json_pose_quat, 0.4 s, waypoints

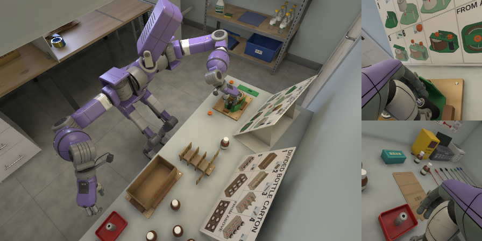R 419 -619 177, 0 0 -100, 57 -82 0, 40, tips 15 20 125, 23 74 125, 6 74 125, -10 40 66. L 549 193 65, 4 3 -100, -78 -62 -6, 18, tips 15 -31 123, 23 -64 124, 6 -65 125, -10 -43 56. Base. Camera 794 -569 935, -38 46 -81, 80 60 -3
{"right": {"position": [0.419, -0.619, 0.177], "rotation": [0.002, 0.954, 0.301, -0.002], "gripper": 0.040, "thumb": [0.015, 0.020, 0.125], "index": [0.023, 0.074, 0.125], "middle": [0.006, 0.074, 0.125], "ring": [-0.010, 0.040, 0.066]}, "left": {"position": [0.549, 0.193, 0.065], "rotation": [0.025, -0.900, 0.435, -0.013], "gripper": 0.018, "thumb": [0.015, -0.031, 0.123], "index": [0.023, -0.064, 0.124], "middle": [0.006, -0.065, 0.125], "ring": [-0.010, -0.043, 0.056]}, "base": [0.000, 0.000, 0.000]}

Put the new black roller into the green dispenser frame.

{"right": {"position": [0.420, -0.620, 0.176], "middle": [0.006, 0.073, 0.125]}, "left": {"position": [0.548, 0.192, 0.072], "rotation": [0.012, -0.900, 0.436, -0.008], "gripper": 0.029, "thumb": [0.015, -0.025, 0.124], "index": [0.024, -0.070, 0.124], "middle": [0.006, -0.071, 0.125], "ring": [-0.010, -0.041, 0.059]}}
